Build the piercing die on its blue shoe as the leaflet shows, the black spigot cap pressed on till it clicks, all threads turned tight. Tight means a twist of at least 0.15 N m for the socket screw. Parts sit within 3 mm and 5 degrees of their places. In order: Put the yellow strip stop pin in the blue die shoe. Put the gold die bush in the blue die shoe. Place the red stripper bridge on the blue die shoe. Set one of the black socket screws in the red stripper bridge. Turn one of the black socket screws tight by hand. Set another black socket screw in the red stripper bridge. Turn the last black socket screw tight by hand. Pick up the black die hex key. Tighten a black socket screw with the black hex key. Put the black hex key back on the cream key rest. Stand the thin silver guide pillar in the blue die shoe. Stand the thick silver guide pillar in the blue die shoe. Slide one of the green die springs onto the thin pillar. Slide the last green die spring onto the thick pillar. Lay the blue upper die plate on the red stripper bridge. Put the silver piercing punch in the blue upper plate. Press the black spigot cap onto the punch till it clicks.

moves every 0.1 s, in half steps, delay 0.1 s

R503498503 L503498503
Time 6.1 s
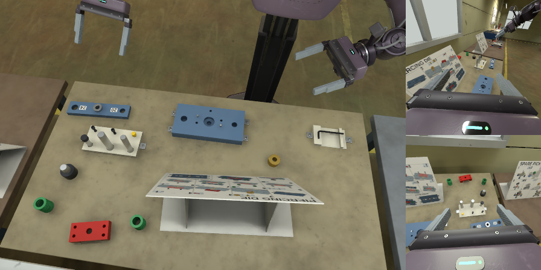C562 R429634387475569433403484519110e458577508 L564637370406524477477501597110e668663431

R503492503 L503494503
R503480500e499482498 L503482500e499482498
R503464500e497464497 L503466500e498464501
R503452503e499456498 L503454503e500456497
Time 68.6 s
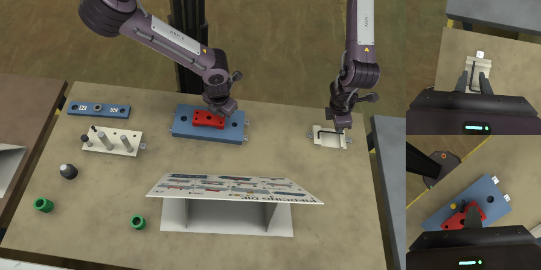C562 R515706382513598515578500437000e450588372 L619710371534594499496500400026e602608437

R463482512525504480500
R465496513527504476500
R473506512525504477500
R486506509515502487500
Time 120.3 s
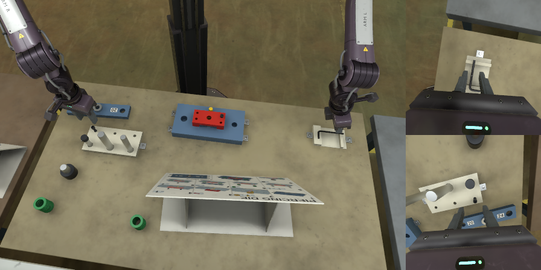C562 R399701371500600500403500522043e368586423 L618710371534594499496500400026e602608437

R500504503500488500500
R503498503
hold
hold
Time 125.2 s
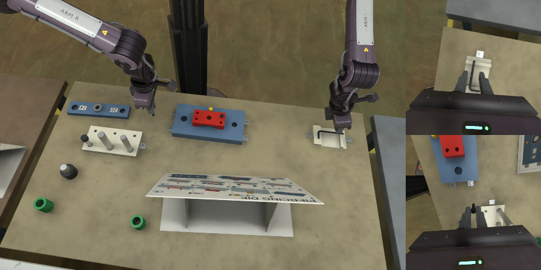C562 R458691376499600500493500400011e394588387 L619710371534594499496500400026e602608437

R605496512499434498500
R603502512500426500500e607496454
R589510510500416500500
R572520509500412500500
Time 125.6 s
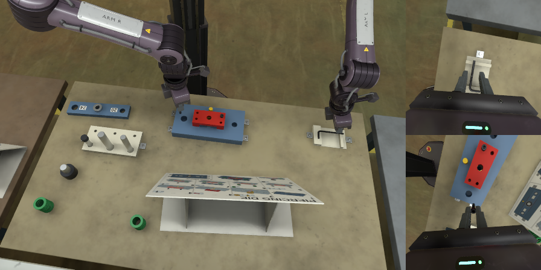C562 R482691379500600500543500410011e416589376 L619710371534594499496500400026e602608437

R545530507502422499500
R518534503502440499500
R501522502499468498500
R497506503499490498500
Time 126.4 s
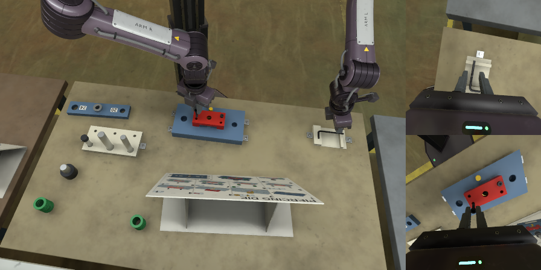C562 R493698380500600500588500452011e430590372 L619710371534594499496500400026e602608437

R496500501
R494500499
hold
hold
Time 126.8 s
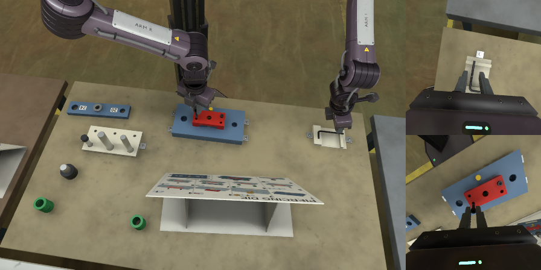C562 R493698380500600500588500452011e429590373 L619710371534594499496500400026e602608437

hold
R498504501
R496510501
R496514501
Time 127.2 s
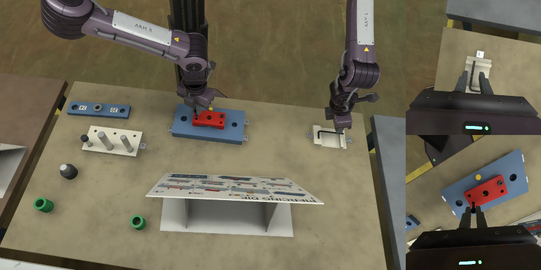C562 R492699379500600500588500452011e429590373 L619710371534594499496500400026e602608437

R498516501
R500520503
R497524503
R497528503
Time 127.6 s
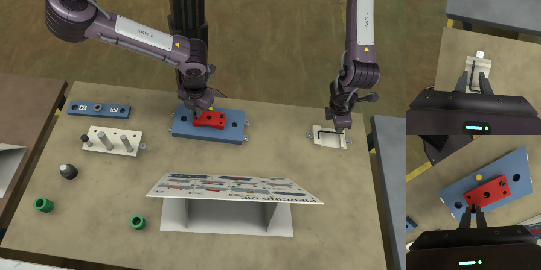C562 R492703380500600500588500452011e430593373 L619710371534594499496500400026e602608437

R498528501
R498516501
R498504501
hold
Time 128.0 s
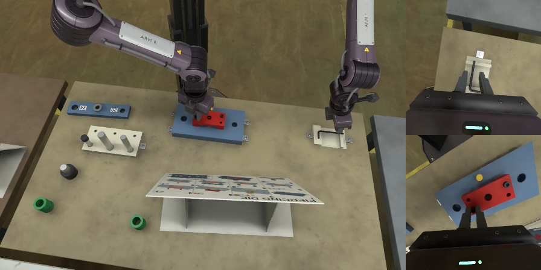C562 R492708379500600500588500452011e432596373 L619710371534594499496500400026e602608437

hold
R497500503500544500500
R497500503500590500500
R497500503499606498500
R497500503500606500500
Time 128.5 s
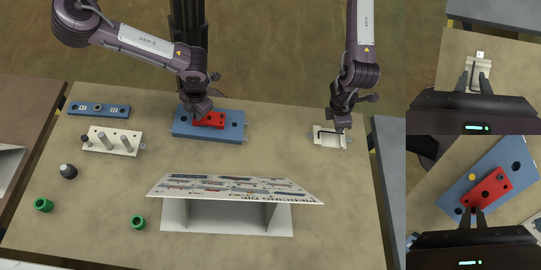C562 R493708379500600500567500426011e430598374 L619710371534594499496500400026e602608437

R495500504500606500500
R495500504500606500500
R495500504500606500500
R495500504500606500500e494520508
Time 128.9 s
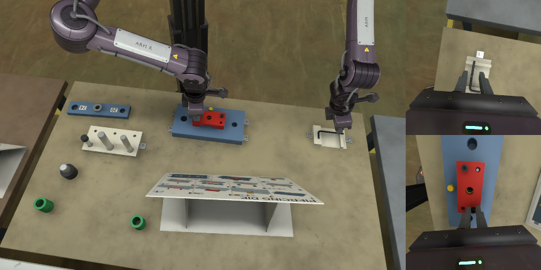C562 R493708379500600500492500400011e426605376 L619710371534594499496500400026e603608438

R495500507500606500500
R495500507500606500500
R495500507500606500500
R495500507500606500500
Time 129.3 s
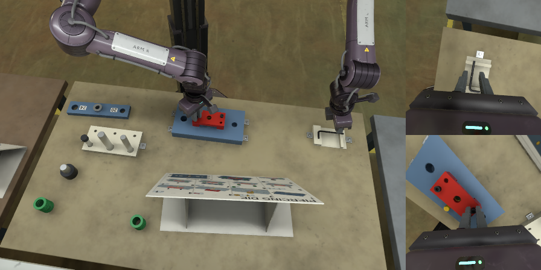C562 R493708379500600499422500437011e424609378 L619710371534594499496500400026e602608437

R495500507502606499500
R498500507502606499500
R498500507503606500500e504518507
R498500507502604499500e504502499
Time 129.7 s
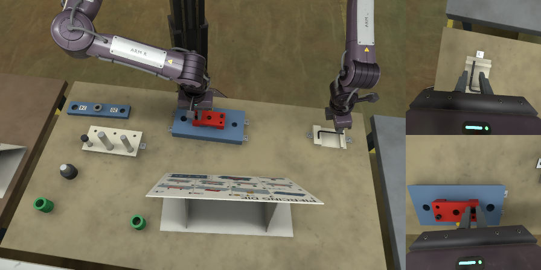C562 R492708379500600499401500514011e422615381 L619710371534594499496500400026e603608438

R498500507502604499500
R498500507502606499500e506498498
R498500507502606499500
R499500506502606499500e506498498
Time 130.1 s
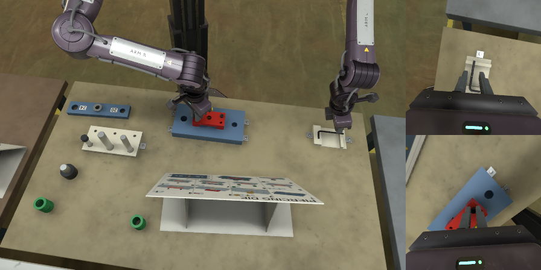C562 R492708379500600499442501581011e422615381 L619710371534594499496500400026e603608438

R499500506500606500500e507496496
R499500506500606500500e506502501
R499500506502606499500e503502500
R498500504502606499500
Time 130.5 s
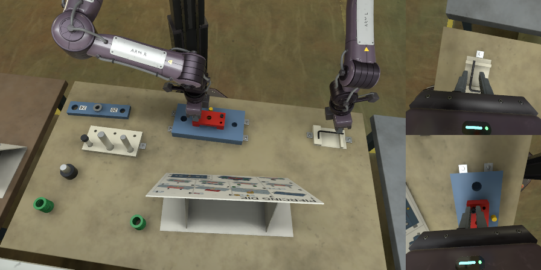C562 R492708379500600499519501598011e422615381 L619710371534594499496500400026e602608437

R498500504500606500500e504500499
R498500504500598500510
R500500503500560500509e502500499
R500500503500522500500
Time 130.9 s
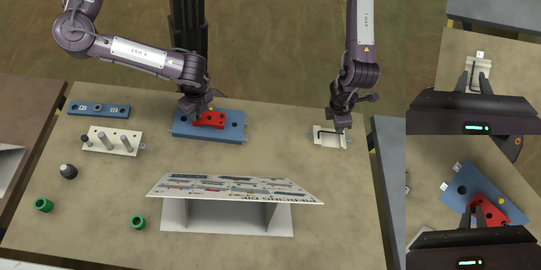C562 R492708379500600500583501556011e422616381 L619710371534594499496500400026e602608437

hold
hold
hold
hold
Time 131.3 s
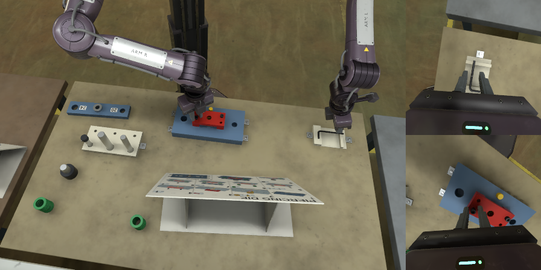C562 R492708380499600500588501547020e423616381 L619710371534594499496500400026e602608437

hold
R497498500500454500500
R498498501500408500500
R498498501502396499500
R497498503502394499500e510474487
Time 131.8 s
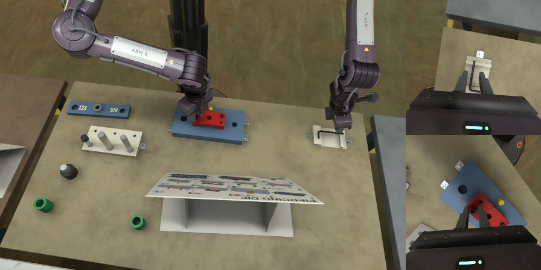C562 R492708379499600500567501574020e423614380 L619710371534594499496500400026e602608437

R497498503500394500500
R498498501500394500500
R498500501500394500500
R498498501500394500500e514474489
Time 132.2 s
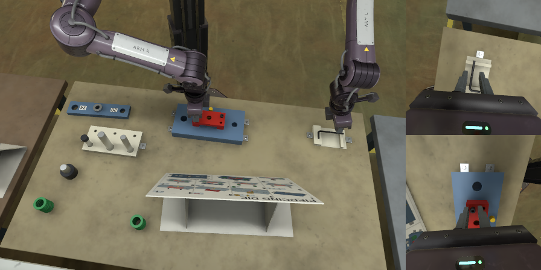C562 R492708379500600500492500600020e425609378 L619710371534594499496500400026e602608437

R497498503500394500500
R498498501500394500500
R498500501500394500500e517474489
R498498501500394500500
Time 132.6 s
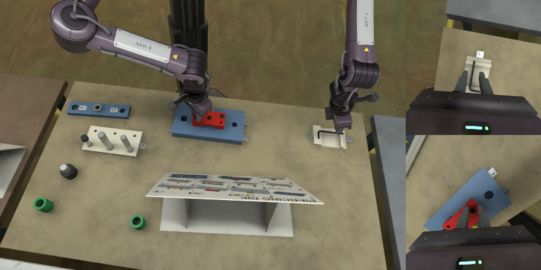C562 R492708379499600500422499563020e427604376 L619710371534594499496500400026e602608437

R498498501500394500500
R500498503502394499500
R497498503502394499500e519468492
R497498503500394500500
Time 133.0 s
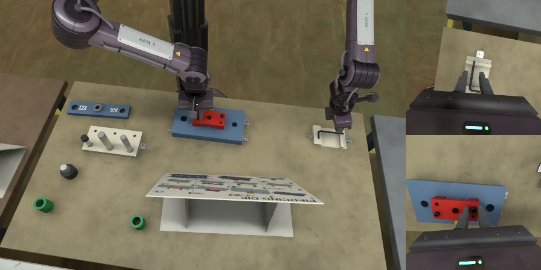C562 R492708379500600500401500486020e430598374 L619710371534594499496500400026e602608437

R498498501500394500500
R498498501500396500500e512490498
R498498501499394498500e504494499
R496500501500394500500e503502500
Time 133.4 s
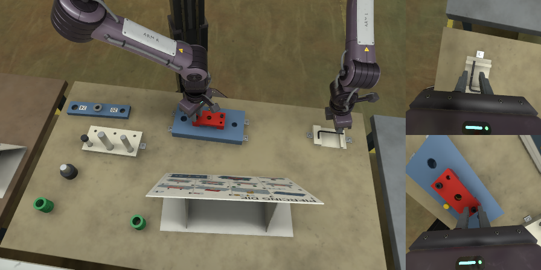C562 R493708379500600500442500419020e434592372 L619710371534594499496500400026e602608437

R497500503500394500500e500502500
R498498501500394500500e504496499
R498498501500394500500e500502500
R500498503500394500500e503502500
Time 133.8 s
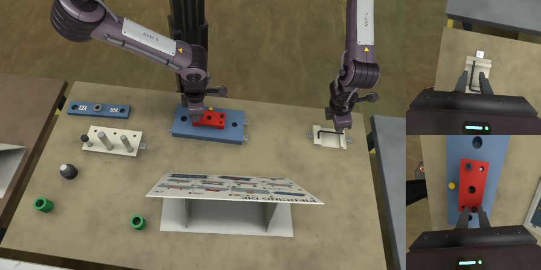C562 R492708379500600500519500402020e434592372 L619710371534594499496500400026e602608437

R497500503500394500500e503502500
R498498501500402500500
R498498501500440500500
R498498501500478500500
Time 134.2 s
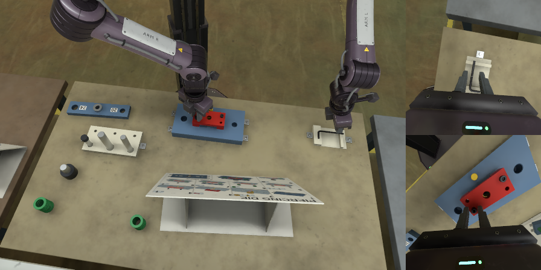C562 R492708380500600500583500444020e435591372 L619710371534594499496500400026e602608437

hold
R498500501500502500480
hold
hold
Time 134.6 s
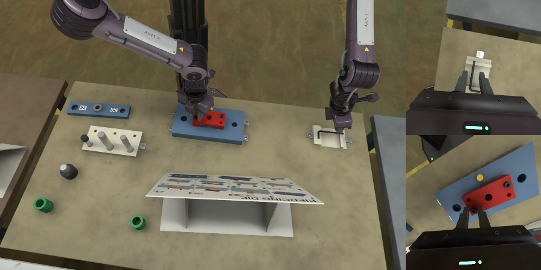C562 R492708379500600500588500452020e436590372 L619710371534594499496500400026e602608437

R497498503
hold
hold
hold
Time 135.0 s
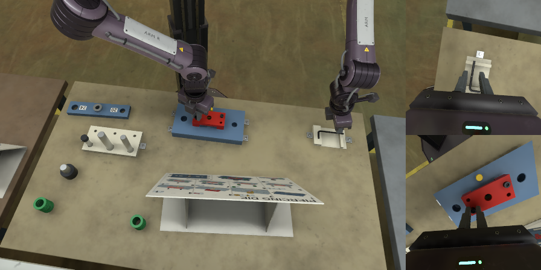C562 R493708379500600500588500452011e435590372 L619710371534594499496500400026e602608437

hold
R497498503500544500500
R497498503500590500500
R497498503500606500500
R495498504500606500500
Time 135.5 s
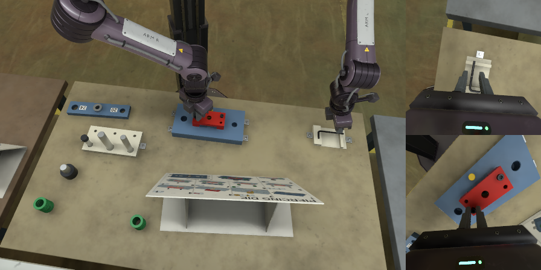C562 R493708379500600500567500426011e433593372 L619710371534594499496500400026e603608438

R495498504500606500500
R495498504500606500500
R495498504500606500500
R495498504500606500500
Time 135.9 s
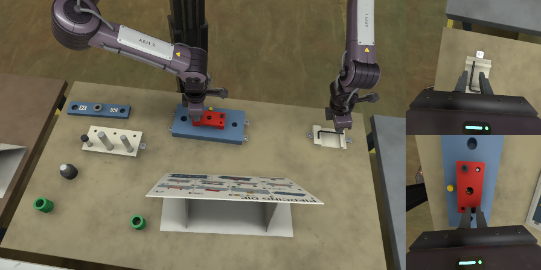C562 R493708379500600500492500400011e429600374 L619710371534594499496500400026e603608438

R495498507500606500500
R495498507500606500500
R495498507500606500500e494520508
R495498507500606500500
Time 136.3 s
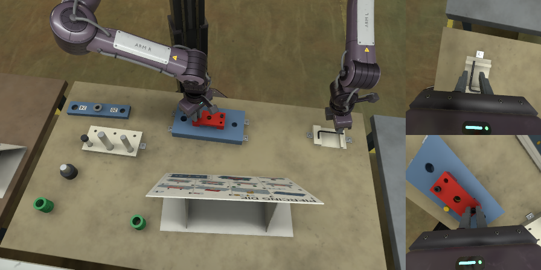C562 R493708379500600500422500437011e426606376 L619710371534594499496500400026e603608438

R495498507500606500500
R498498507502606499500
R498498507502606499500
R498498507502606499500
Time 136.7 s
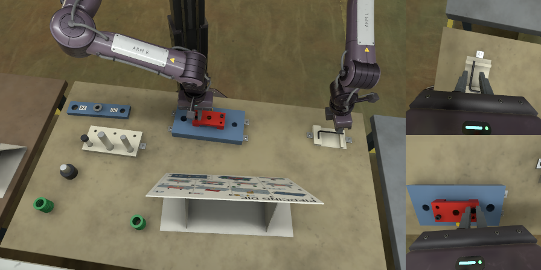C562 R492708379500600499401500514011e424611379 L619710371534594499496500400026e603608438

R498498507502606499500
R498498507502606499500e499512506
R498498507500606500500e506498498
R499498506500606500500
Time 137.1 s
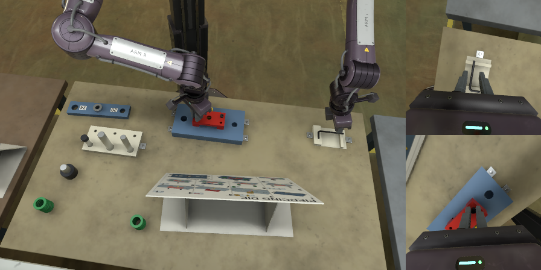C562 R492708379500600500442500581011e422615381 L619710371534594499496500400026e603608438

R499498506502606499500e504500499
R499498506502606499500
R499498506500606500500e503498497
R498498504500606500500e505496496
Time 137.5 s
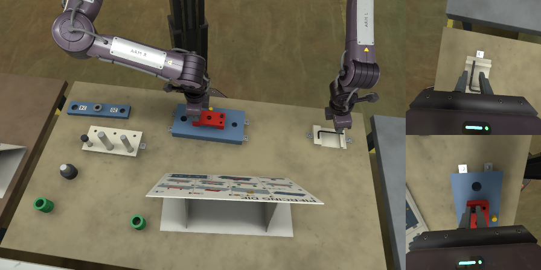C562 R492708379500600500519500598011e422616381 L619710371534594499496500400026e602608438

R500498503500606500500e503502500
R500498503500598500510e503498497
R500498503499560498509
R500498503500520500500
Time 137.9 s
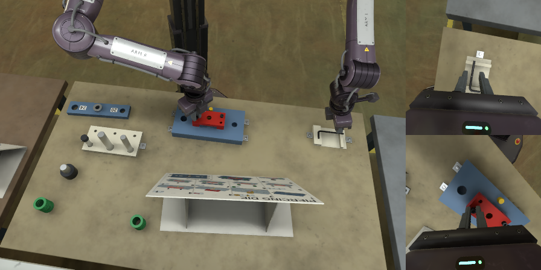C562 R492708379500600500583500555011e422616381 L619710371534594499496500400026e602608438

R498498501500504500500
R498498501
hold
hold
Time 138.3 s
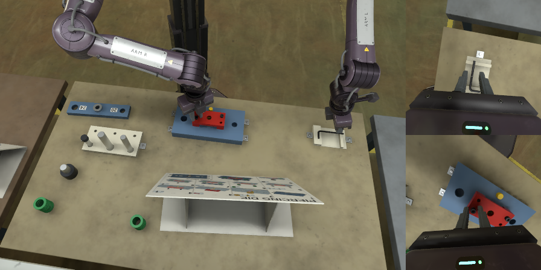C562 R492708380500600500588500547020e422616381 L619710371534594499496500400026e602608437

hold
R498500501500454500500
R498500501500408500500e508478488
R498498501500396500500
R498498501500394500500
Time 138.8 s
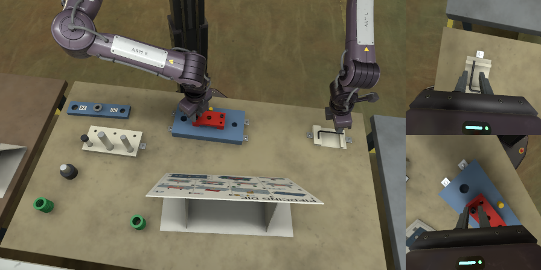C562 R492708379500600500559500581020e423614380 L619710371534594499496500400026e602608437

R497498503500394500500e513474487
R497498503500394500500
R498498501500394500500
R498500501500394500500
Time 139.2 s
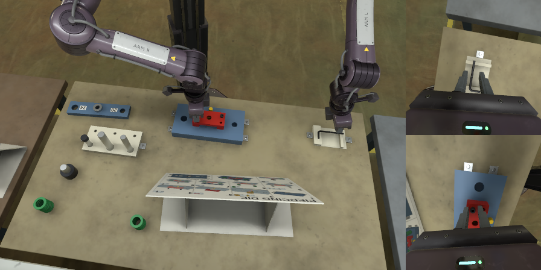C562 R492708380500600500482500598020e425608377 L619710371534594499496500400026e602608437

R498498501500394500500e517474489
R497498503500394500500
R498498501500394500500
R498498501500394500500
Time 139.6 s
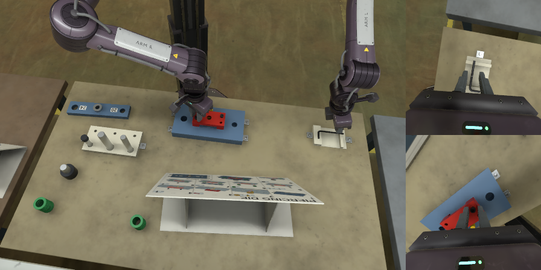C562 R492708380500600500416500555020e427603375 L619710371534594499496500400026e602608437

R498498501500394500500e521470491
R497500503500394500500
R498498501500394500500
R498498501500394500500e525468493
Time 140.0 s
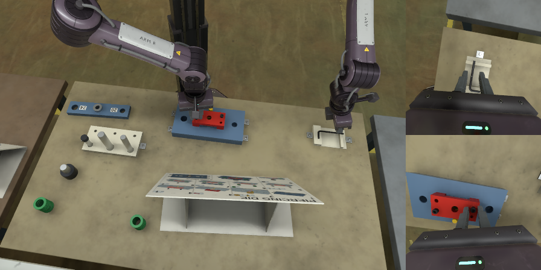C562 R492708379500600500403500476020e431597373 L619710371534594499496500400026e602608437

R498498501500394500500e517482496
R498498501500394500500
R497500503500396500500e503502500
R497500503500394500500e500502500
